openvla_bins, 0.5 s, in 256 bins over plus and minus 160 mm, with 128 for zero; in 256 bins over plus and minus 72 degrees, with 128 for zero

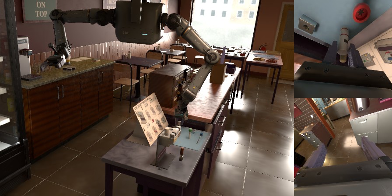R -562 -180 1552, -8 53 -84, -98 12 16, 94. L 236 183 1971, -8 75 65, -100 -4 -7, 32. Base. Camera 860, 6 -95 -32

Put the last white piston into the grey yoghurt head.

128 128 128 128 128 128 255 128 124 126 128 128 128 0 128 128 128
